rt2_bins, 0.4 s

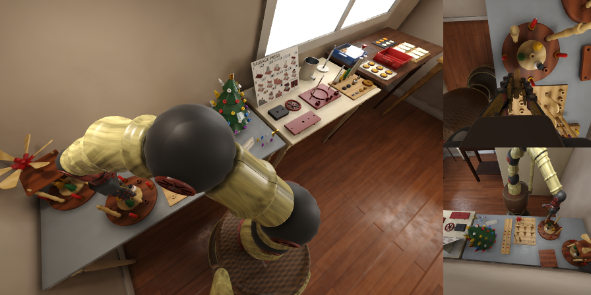R 374 443 931, 0 0 -100, 99 17 0, 15. Base. Camera 39 170 1589, 50 -21 -84, -38 -92 0

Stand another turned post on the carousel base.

0 129 123 126 127 131 128 255 128 128 128
